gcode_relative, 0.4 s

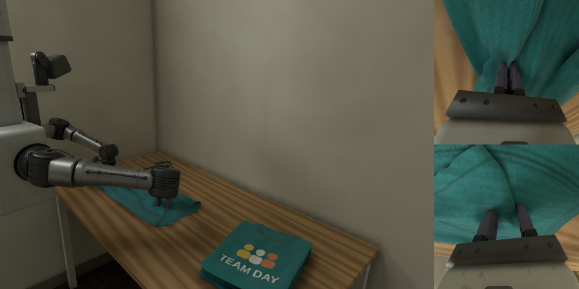R 496 -278 20, 0 1 -100, 35 -94 -1, 40. L 477 123 24, 1 14 -99, 100 -5 0, 4. Base. Camera -346 -1194 690, 77 57 -29, 60 -80 3

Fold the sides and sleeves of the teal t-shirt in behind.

T2 G91 G1 X-10.3 Y-2.0 Z15.8 A2.1 B0.1 C0.0 S4.5
